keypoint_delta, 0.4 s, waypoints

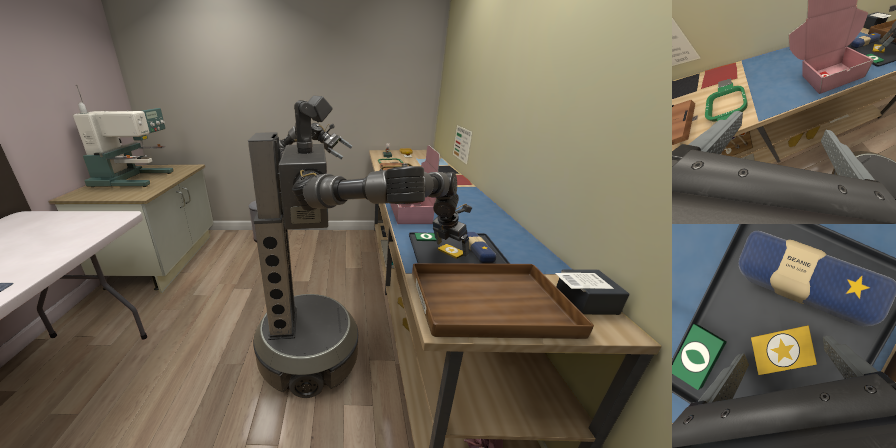R 427 583 1030, 30 93 22, 60 0 -80, 105. L 47 382 1784, 82 50 -28, -47 31 -83, 110. Base. Camera 615, -1 42 91, 100 2 0

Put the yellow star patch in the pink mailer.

R505514504500500499500500499 L500500500 B500500500
